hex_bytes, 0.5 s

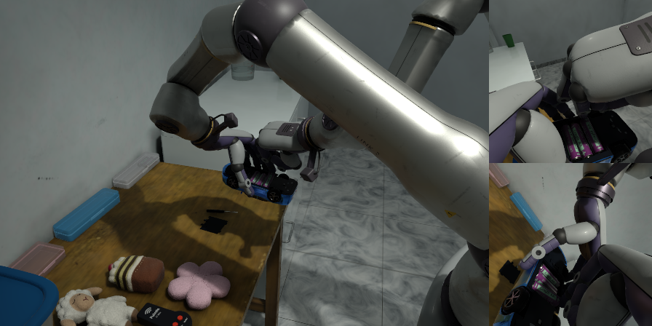R 62 418 767, 0 86 51, -84 -27 47, 0, tips 23 48 88, 22 50 137, 6 36 99, -11 30 88. L 25 441 753, 43 89 -17, -38 1 -92, 66, tips 17 -6 137, 26 -88 138, 5 -88 138, -15 -87 134. Camera 612, 0 47 88, 100 0 0

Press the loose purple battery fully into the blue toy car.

7C68167E4800800800FFF8008008007FF81B8098008008008008008007FC7FC8027FA7FA807837800800800800800800800800800800800800
